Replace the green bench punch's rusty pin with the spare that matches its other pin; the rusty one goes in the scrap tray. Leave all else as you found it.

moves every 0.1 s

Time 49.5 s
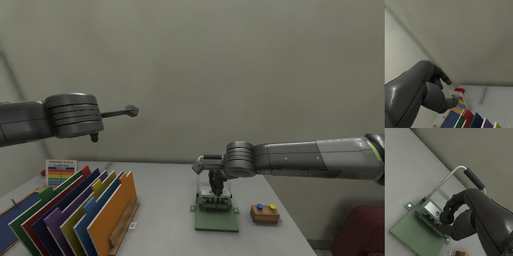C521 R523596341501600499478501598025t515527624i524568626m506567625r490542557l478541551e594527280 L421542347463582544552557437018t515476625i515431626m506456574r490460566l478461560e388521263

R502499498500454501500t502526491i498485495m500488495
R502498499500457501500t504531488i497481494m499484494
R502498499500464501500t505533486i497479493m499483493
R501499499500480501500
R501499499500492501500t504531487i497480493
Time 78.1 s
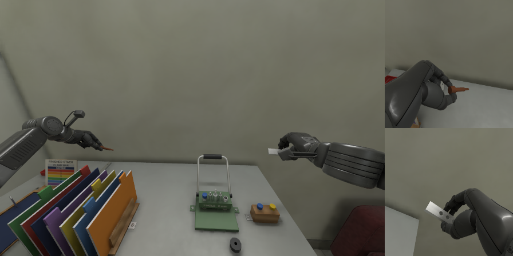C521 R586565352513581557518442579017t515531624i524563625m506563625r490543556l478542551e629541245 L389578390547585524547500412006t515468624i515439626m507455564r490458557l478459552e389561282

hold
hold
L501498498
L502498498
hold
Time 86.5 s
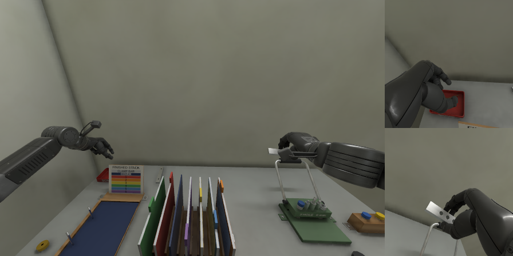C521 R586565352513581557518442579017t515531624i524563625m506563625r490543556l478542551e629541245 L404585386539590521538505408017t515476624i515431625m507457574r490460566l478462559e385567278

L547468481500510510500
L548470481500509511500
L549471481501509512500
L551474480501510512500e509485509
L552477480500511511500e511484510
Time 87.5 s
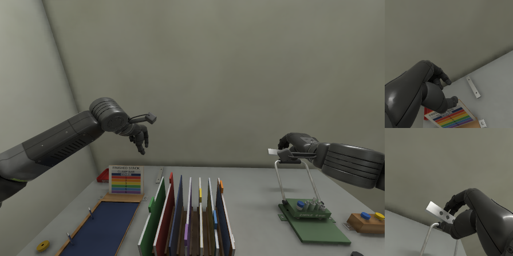C521 R586565352513581557518442579017t515531624i524563625m506563625r490543556l478542551e629541246 L455567366504599515499515401017t515476624i515431625m507457574r490460566l478462559e395554287

L554496478500511512500
L555497477500511512500
L556497477500511513500e535485517
L554497477500510513500e539483516
L554497477501510513500e542482514
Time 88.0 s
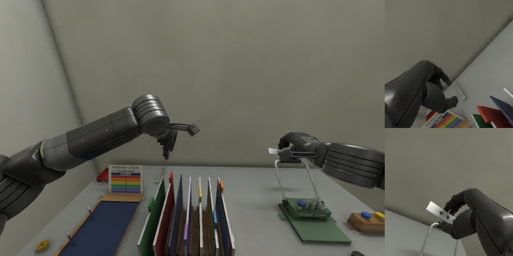C521 R586565352513581557518442579017t515531624i524563625m506563625r490543556l478542551e629541246 L482565354484597516478512403017t515476624i515431625m507457574r490460566l478462559e411547295

L555497477501511513500e545482512
L554497477500511513500
L554498477500511512500
L553498477500510512500
L553498477501510512500
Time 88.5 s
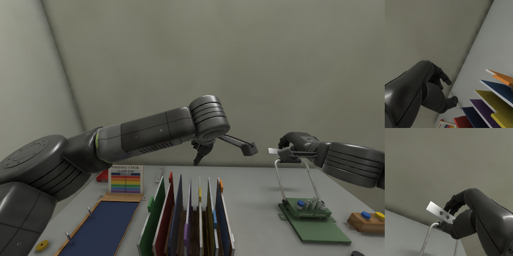C521 R586565351513581557518442579017t515531624i524563625m506563625r490543556l478542551e629541245 L509564343466591522458506409017t515476624i515431625m507457574r490460566l478462559e436539299

L550498479501510512500
L543498482500509510500e544486494
L532498485500507508500e533482490
L519498490500504505500e520485491
Rt500516495i499494499m500493497 L508499495e509493495
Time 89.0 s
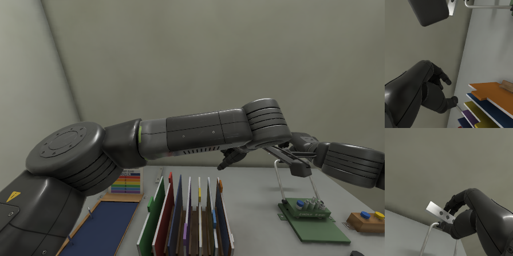C521 R585565352513581557518442579017t515531624i524563625m506563625r490543556l478542551e628540246 L526564336455585527447499415017t515476624i515431625m507457574r490460566l478462559e455531296

hold
hold
hold
hold
hold
hold
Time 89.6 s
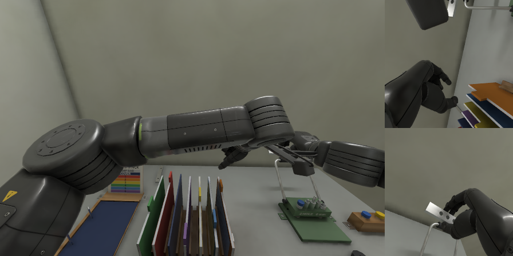C521 R586564351513581557518442579017t514531624i524563626m506564625r490543556l478542551e628541245 L526563336456586527447499415017t515476624i515431625m507457574r490460566l478462559e456530295

L498499499
hold
L498499499
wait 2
B500498500
L499499499 B500494500
B499487500
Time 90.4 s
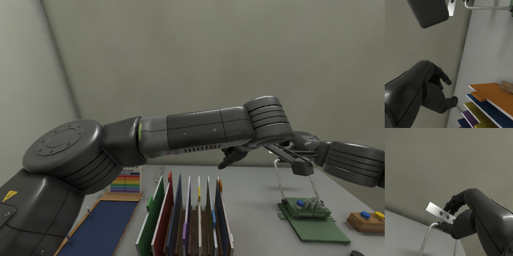C521 R586564351513581557518442579017t514531624i524563626m506564625r490543556l478542551e629541245 L526563336456586527447499415017t515476624i515431625m507457574r490460566l478462559e456530295

B499479500
B498472500
B498466500
B497460500
Rt502516495i499493498 B497454500
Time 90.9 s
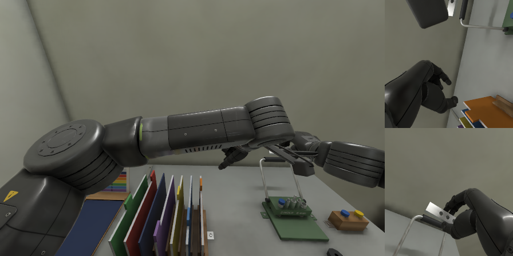C521 R586564351513581557518442579017t514531624i524563626m506564625r490543556l478542551e627541245 L527563336456586527447499415017t515476624i515431625m507457574r490460566l478462559e454531295

B497449500
B497444499
B497442499
B496439500
B496437500
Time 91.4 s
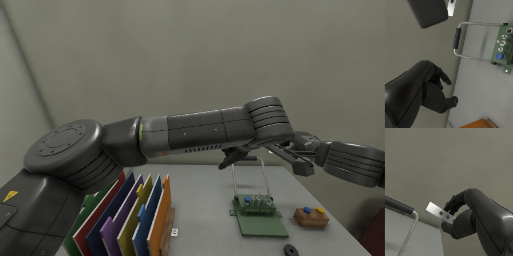C521 R586564351513581557518442579017t514531624i524563626m506564625r490543556l478542551e625541245 L526563336456586527447499415017t515476624i515431625m507457574r490460566l478462559e453530296

B496435500
B496435499
B496436500
B497439500
B497440500
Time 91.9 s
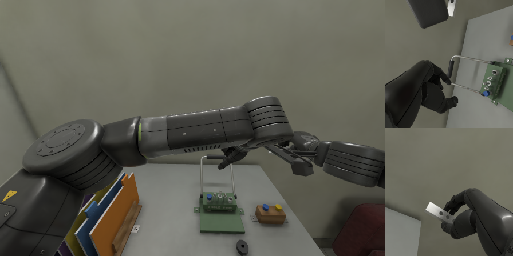C521 R585564351513581557518442579017t514531624i524563626m506564625r490543556l478542551e625541246 L526563336456586527447499415017t515476624i515431625m507457574r490460566l478462559e452531296

B497444499
B496447499
B497451500
B497455500
B498462500
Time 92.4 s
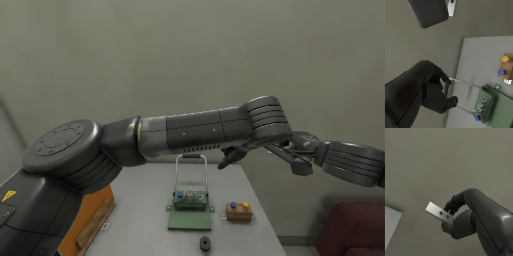C521 R585564351513581557518442579017t514531624i524563626m506564625r490543556l478542551e625540246 L526563336456586527447499415017t515476624i515431625m507457574r490460566l478462559e453530296

B498468500
B499475500
B499482500
B499489500
Rt503516495
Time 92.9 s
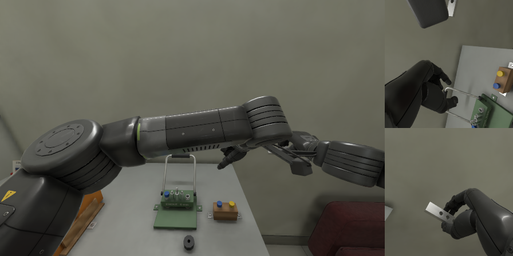C521 R585564351513581557518442579017t514531624i524563626m506564625r490543556l478542551e627540246 L525563336456586527447499415017t515476624i515431625m507457574r490460566l478462559e454531295

hold
hold
hold
hold
hold
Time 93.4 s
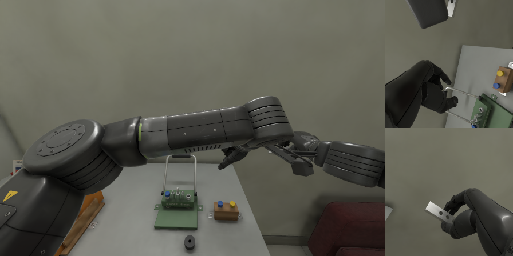C521 R586564351513581557518442579017t515531624i524563626m506563625r490543556l478542551e628541245 L526563336456586527447499415017t515476624i515431625m507457574r490460566l478462559e456531295

hold
hold
L499501499
L500512498e502500500
L501526498
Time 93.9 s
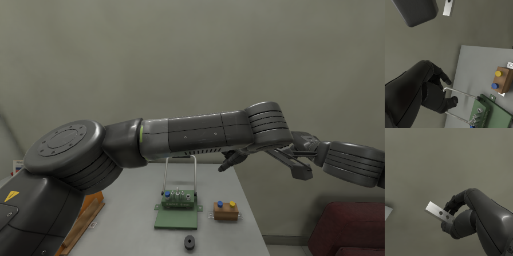C521 R586564351513581557518442579017t515531624i524563626m506563625r490543556l478542551e628541246 L526567336456586527447499415017t515476624i515431625m507457574r490460566l478462559e456531296

L501539497
R499499499 L501548497500501500500
L502551497
L502547497
L502538497
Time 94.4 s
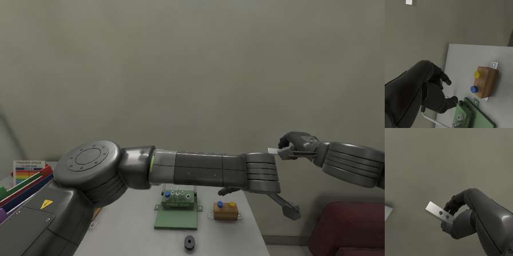C521 R586565351513581557518442579017t515531624i524563626m506563625r490543556l478542551e628541245 L528591335456585527446499416017t515476624i515431625m507457574r490460566l478462559e456542299

L501527497
L500514498
hold
hold
Rt501516495m500494498
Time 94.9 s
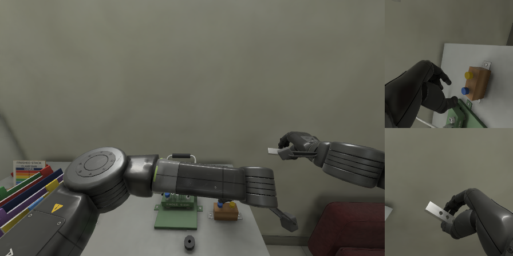C521 R586565351513581557518442579017t515531624i524563626m506563625r490543556l478542551e628541245 L528596334456585527446499416017t515476624i515431625m507457574r490460566l478462559e457546300

hold
hold
hold
L496507499e497513503
L494516499500501500500e495523505
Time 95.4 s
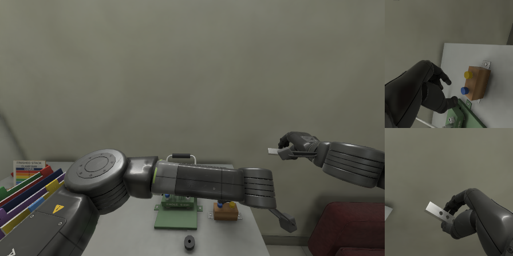C521 R586565351513581557518442579017t514531624i524563626m506564625r490543556l478542551e628541246 L527598334456585527446499416017t515476624i515431625m507457574r490460566l478462559e456548301

L494521499e495523505
L496519500
L498516499
L499512499e500514501
L499507498
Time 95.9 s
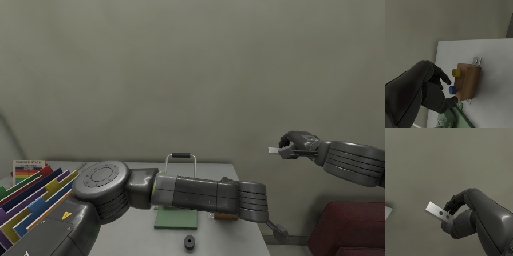C521 R586564351513581557518442579017t514531624i524563626m506564625r490543556l478542551e628541245 L526607334456585527445499416017t515476624i515431625m507457574r490460566l478462559e455556302

hold
hold
Lt500497500i500503500
Lt500491500i500508500
Lt500488500i501512500
Lt500497499i500503499
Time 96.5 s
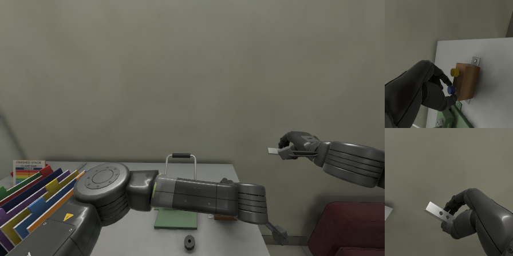C521 R586564351513581557518442579017t514531624i524563626m506564625r490543556l478542551e628541245 L526607334456585527445499416007t515469625i515437626m507457574r490460566l478462559e455557302

Lt501493498i501507498m500500498r500500497l500499498
Lt501493497i501507497m500500497l501499497
Lr500500497
Lm500500497r500500497l501499498
Lm500500497r500500497l501499498
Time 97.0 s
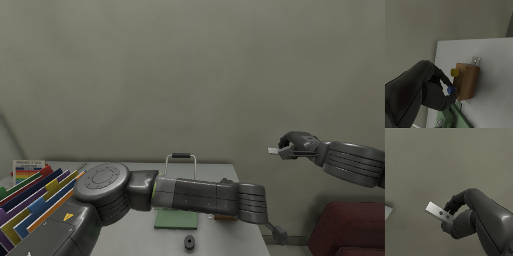C521 R586564351513581557518442579017t514531624i524563626m506564625r490543556l478542551e628541245 L526607334456585527445499416005t515468624i516439625m507457570r490460562l479460556e455557302

Lm500500497l500500498
Lm500500497r500500497l500500498
hold
L499492499m500500497r500499497l500499498
L499482499
L499472500
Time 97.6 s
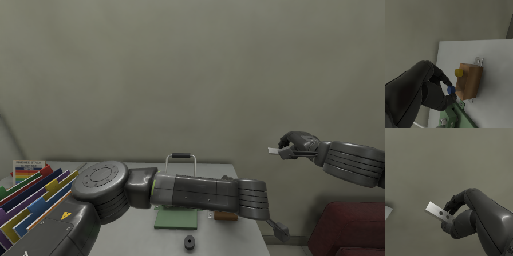C521 R586564351513581557518442579017t514531624i524563626m506564625r490543556l478542551e628541245 L526603334456585527445499416005t515468624i516438625m507457565r490459558l478459552e455556302

L499468500m500499498r500499499l500499499
L498465499
L497461500
L486465503r500499499
L468477507e471488500
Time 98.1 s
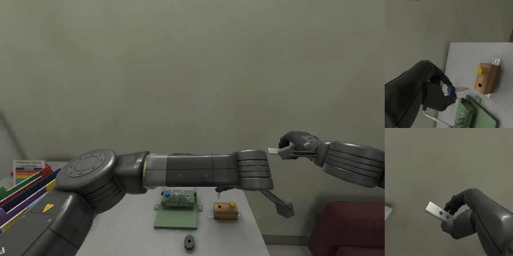C521 R586564351513581557518442579017t514531624i524563626m506564625r490543556l478542551e628541245 L523586336456585528445499416006t515468624i516438625m507455564r490458557l478458551e452548301

L454489510e456493500
L448495512
L451498511
L457502509
L469507506
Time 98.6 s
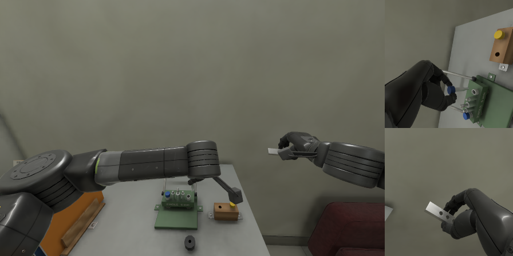C521 R586565351513581557518442579017t514531624i524563626m506564625r490543556l478542551e629541245 L500586342456586528445499416006t515468624i516438625m507455564r490458557l478458551e430548301

L484513503
L494513501
hold
hold
hold
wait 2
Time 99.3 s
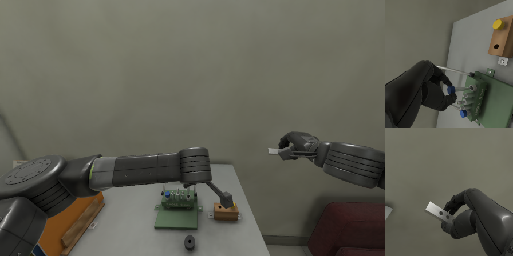C521 R586565351513581557518442579017t514531624i524563626m506564625r490543556l478542551e629541245 L497590342456585527445499416006t515468624i516438625m507455564r490458557l478458551e426551301

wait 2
L499504498
L499510497501500500500
L498515498
Rt502515495i499492497 L499516499e499506501
L499518499
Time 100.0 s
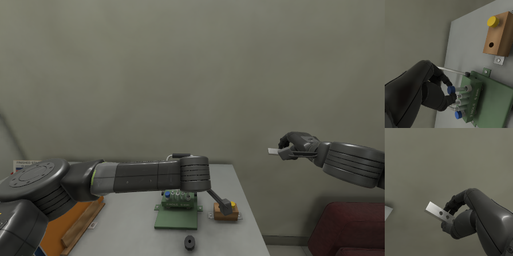C521 R586565351513581557518442579017t514531624i524563625m506564625r490543556l478542551e629541245 L497595342456585528445499416006t515468624i516438625m507455564r490458557l478458551e426553301

L499519498
L499518498
L499515499t501495499i501505499
L499509499t500498500i500502500
L499503499t500501500i500499500
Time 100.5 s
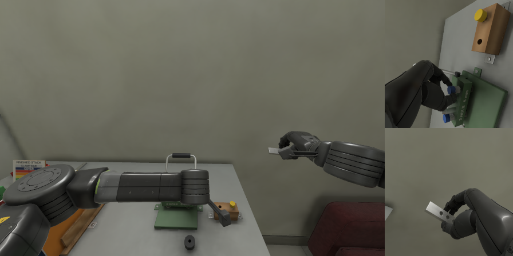C521 R586564351513581557518442579017t514531624i524563625m506564625r490543556l478542551e629541245 L497603342456585528445499416006t515468624i516438625m507456564r490458557l478458551e426558301

Lt500501500i500499500
Lt500502500i500498500
Lt500503500i500498500
Lt500503500i500497500
Lt500503500i500497500m500501503r500501502l500501501
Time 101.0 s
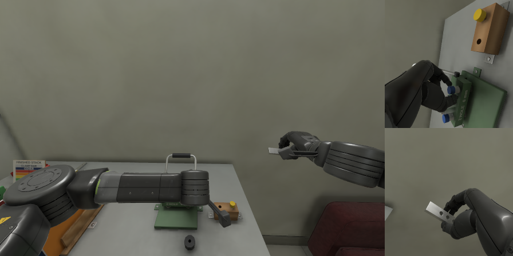C521 R586564351513581557518442579017t514531624i524563625m506564625r490543556l478542551e629541245 L497604342456585528445499416011t515472624i516435625m507456564r490458557l478458551e426558301

Lt500502500i500497500m499500506r500501504l501502505
Lt500502500m499500506l500501503
Lm499500506r500502504l500501502
Lm500500505r500501505l501502503
Li499500500m500501504
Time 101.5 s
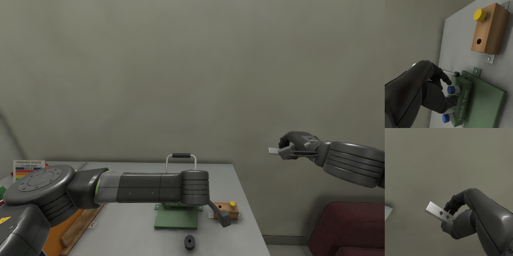C521 R586564351513581557518442579017t514531624i524563625m506564625r490543556l478542551e629541245 L497604342456585528445499416015t515474624i516432625m506456572r490460562l478461555e426558301

Lm500500502r500499503
Lm500500501r500500502l500500502
hold
L499492499t500505501i500496500
L499480499l500499501
L499468499t500504500i500497500
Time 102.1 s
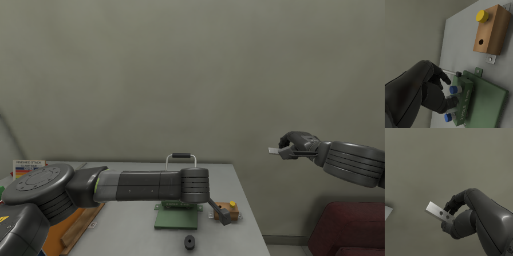C521 R586564351513581557518442579017t514531624i524563625m506564625r490543556l478542551e629541245 L497601342456585528445499416020t515477625i515429626m506457574r490460566l479462559e426556301

L498462499e499478497
L491462499502499498500
L479463500504496496500
R492499499499500500500 L464468499506493493500
R479501498497499500500 L453473499507490490500
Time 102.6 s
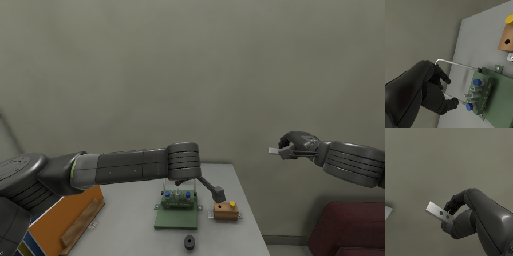C521 R585564351513582556518442580017t514531624i524563625m506564625r490543556l478542551e628540246 L490583342459586530450506414022t515479624i515428626m506457574r490460566l479461560e418548298

R465504496494498500500 L446479499508489489500
R454506496492498501500 L445481499509489489500e451502475
R449508496490498501500 L446481498509489490500
R446508495490497501500 L447480498509489490500
R446508495490497501500e467479531 L447481499509489489500
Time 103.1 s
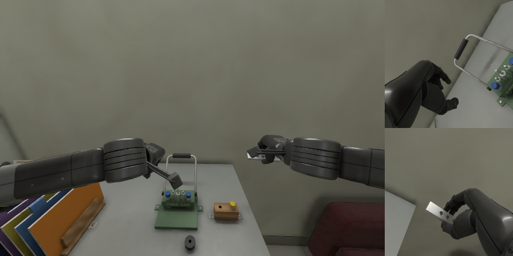C521 R563569350510589545515454588017t514531624i524563625m506564625r490543556l478542551e619532259 L464573342470588537470528409022t515479624i515428626m506457574r490460566l479461560e394550285

R445508495490497501500e464479530 L447481499509489489500
R444508495490497501500e462481529 L446480498509488489500
R446508495490497501500e461486528 L447481498509489489500
R446508495490497502500m499493497e460490527 L447481498509489489500
R446508495490497502500e458493526 L448481498509489490500
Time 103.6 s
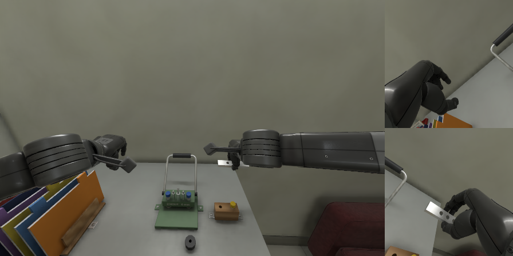C521 R536574347506596529512471595017t514531624i524563625m506564625r490543556l478542551e600523273 L437564343479587545495545411022t515479624i515428626m506457574r490460566l479461560e377554267

R446509495490497502500e457496525 L449481498508489490500
R446509495490497501500e456498523 L451481498508489490500
R447508496490497501500e455500521 L459484498507491491500
R446509495490497501500 L469488499506493494500
R448509496491498502500 L482491499504495496500
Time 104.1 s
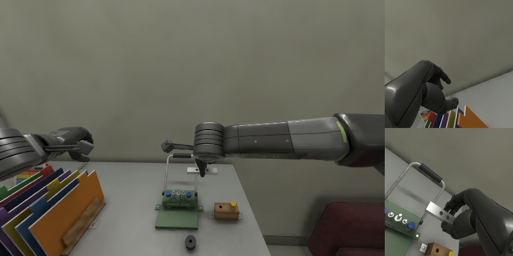C521 R507579345503599511507489599017t515531624i524563625m505563625r490543556l478542551e578522285 L415556343485583553518555419022t515479624i515428626m506457574r490460566l479461560e368558251

R450511496491498502500 L493495499
R459514496493498502500
R472520497495498501500 L501499499
R485524498497499501500
R495523499
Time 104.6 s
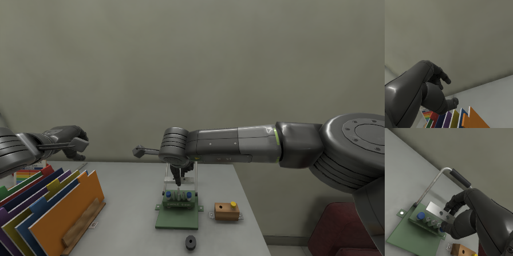C521 R489589344501600499505501600017t515531624i524563625m505563625r490543556l478542551e562528291 L413555343485583554521556420022t515479624i515428626m506457574r490460566l479461560e368558250

R500516498
R502508498
hold
hold
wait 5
R501498499 L502498499
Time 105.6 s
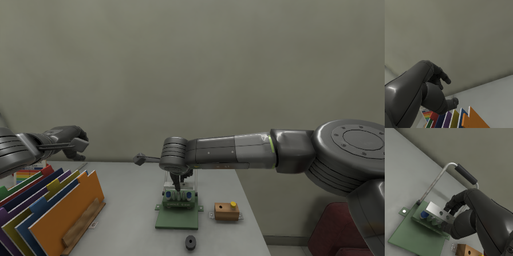C521 R489593343501600499505501600017t515531624i524563625m505563625r490543556l478542551e562530292 L413555343485583554521556420022t515479624i515428626m506457574r490460566l479461560e368558250

R501497499 L503498499
L503498499
hold
hold
hold
R501500498
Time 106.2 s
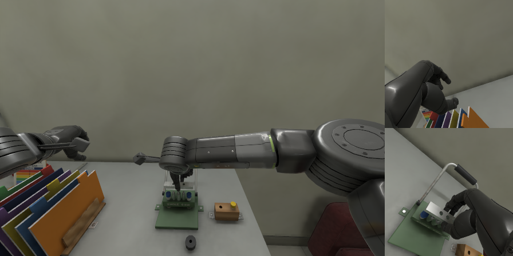C521 R489593343501600499505501600017t515531624i524563625m505563625r490543556l478542551e562530292 L413555343485583554521556420022t515479624i515428626m506457574r490460566l479461560e368558250

R500501497
R500502497
R500502498
R501503498
R501503499
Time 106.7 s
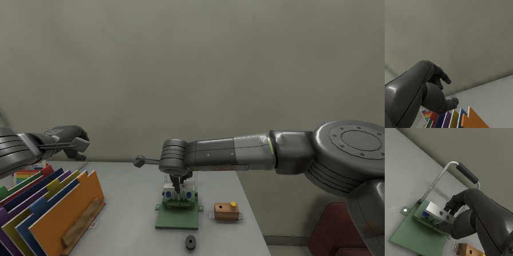C521 R488595343501600499504501600017t515531624i524563625m505563625r490543556l478542551e562531293 L413555343485583554521556420022t515479624i515428626m506457574r490460566l479461560e368558250

hold
hold
hold
R500504498502500499500
R500509498
R500513498502500499500t501515495m501493497
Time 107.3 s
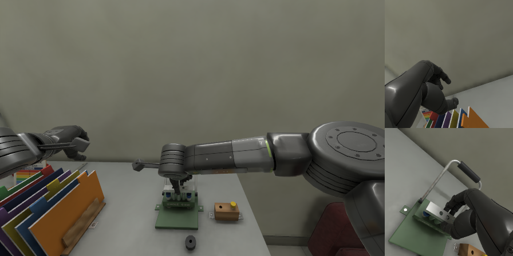C521 R488597343502600501504499600017t515531624i524563625m505563625r490543556l478542551e561532293 L413555343485583554521556420022t515479624i515428626m506457574r490460566l479461560e368558250

R502512499t500511497i499494499m500495498
R502507499t500504499i500498499m500498499
Rt500499500i500501500m499500500
R501499499t500499500m500501500
Rt500498500i500502500m500502500
